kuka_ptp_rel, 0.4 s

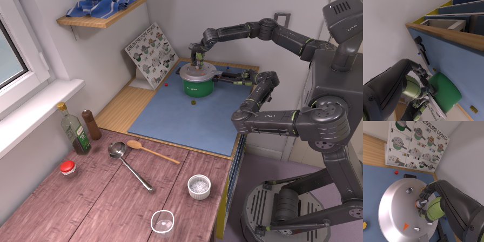R joints 99 34 -96 72 61 -83 78, 648 -271 176, 0 -1 -100, 79 -62 0, 30, tips 9 25 123, 24 69 125, 6 71 125, -9 41 58, -22 41 53. L joints 62 -13 -90 95 0 -74 -19, 419 -253 115, 95 2 -30, 7 96 27, 24, tips 15 -27 124, 24 -65 126, 6 -67 126, -10 -43 56, -22 -42 51. Torso joints 446. Base. Camera 230 899 877, 32 -67 -67, -93 -37 -7

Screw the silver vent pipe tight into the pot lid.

R: PTP_REL {A1 -2.20, A2 8.65, A3 4.18, A4 4.23, A5 8.08, A6 17.29, A7 -33.61}
R: GRIP(32.6)
R: SET_thumb({thumb_x 2.8, thumb_y 1.1, thumb_z 0.5})
R: SET_ring({ring_x 0.1, ring_y -0.1, ring_z 2.8})
R: SET_little({little_x 0.3, little_y -0.8, little_z 4.0})
L: GRIP(8.5)
